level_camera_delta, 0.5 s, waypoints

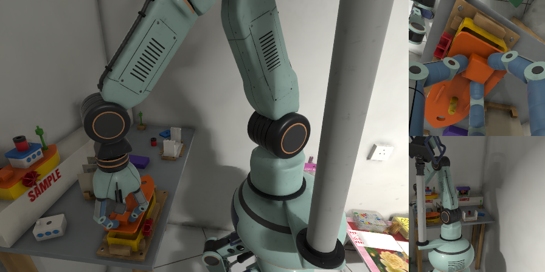R -169 400 346, 0 100 2, -99 -1 10, 27, tips 0 -19 145, 20 11 146, -19 11 146. Base. Camera 495, 2 46 89, 100 -5 0

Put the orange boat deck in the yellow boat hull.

R500513500500500500485t500504498i488496496m514496494
